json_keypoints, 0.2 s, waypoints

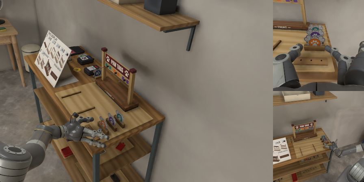R 565 -312 80, 86 -42 -29, -43 -90 0, 73, tips 0 -65 176, 30 126 155, 0 31 178, -30 122 159. Base. Camera -145 -842 937, 75 34 -57, 47 -88 10
{"arm": {"points": [461.3, -261.8, 114.5, 584.9, -270.1, 79.8, 544.6, -353.6, 80.1], "thumb": [0.0, -65.2, 176.0], "index": [30.3, 126.0, 155.3], "middle": [0.0, 30.8, 178.5], "ring": [-30.3, 122.4, 159.1]}, "base": [0.0, 0.0, 0.000]}

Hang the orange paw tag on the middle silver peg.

{"arm": {"points": [461.9, -261.3, 114.4, 585.5, -269.8, 79.7, 545.3, -353.1, 80.2], "thumb": [0.0, -65.2, 176.1], "index": [30.3, 126.3, 155.8], "middle": [0.0, 30.7, 178.5], "ring": [-30.3, 125.8, 155.7]}, "base": [-0.1, 0.0, 0.000]}
